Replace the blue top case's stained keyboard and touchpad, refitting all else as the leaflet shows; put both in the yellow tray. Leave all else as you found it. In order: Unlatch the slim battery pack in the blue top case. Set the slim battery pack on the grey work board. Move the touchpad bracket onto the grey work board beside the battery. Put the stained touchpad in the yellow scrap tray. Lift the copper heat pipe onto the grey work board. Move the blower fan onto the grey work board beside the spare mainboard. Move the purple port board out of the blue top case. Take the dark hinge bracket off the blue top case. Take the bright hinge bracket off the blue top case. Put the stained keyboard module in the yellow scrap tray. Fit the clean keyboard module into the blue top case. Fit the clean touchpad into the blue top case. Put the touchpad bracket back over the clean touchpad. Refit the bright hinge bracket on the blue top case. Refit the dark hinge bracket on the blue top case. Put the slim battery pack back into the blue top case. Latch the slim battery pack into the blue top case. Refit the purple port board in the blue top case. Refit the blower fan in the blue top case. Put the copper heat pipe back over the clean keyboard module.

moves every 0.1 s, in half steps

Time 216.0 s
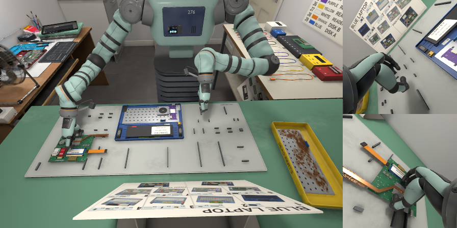C547 R404642340500600497486497401025t513514590i513565591m505537563e406606438 L534626371500600500496500600012t514478590i514443592m505464562e606595407

hold
hold
hold
Rt501504500i501495500
hold
hold
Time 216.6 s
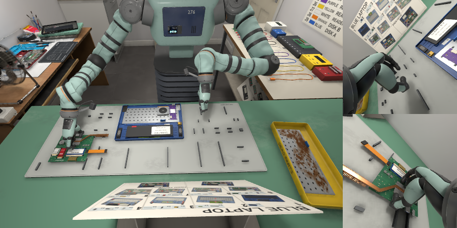C547 R404643340500600497486497401020t513516590i514562591m505537563e406607438 L534626371500600500496500600012t514478590i514443592m505464562e606595407

Rt500502500i500495500
Rt500497500
Rt500498500i499500500
Rt500502500i500497499m500500499
Rt500507499i501494498m500500497
Rt501510498i502491497
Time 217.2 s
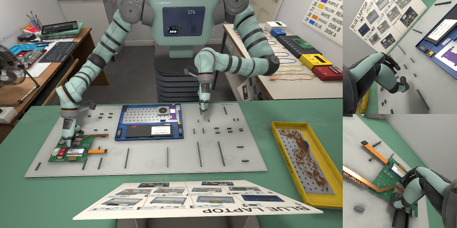C547 R404643340500600497486497401019t513517590i514559592m505537561e406607438 L534626371500600500496500600012t514478590i514443592m505464562e606595407

Rt501508498m500500497
Rt501509498i502489496m500500497
R502498502
Rm500500497
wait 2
R502496502m500500498
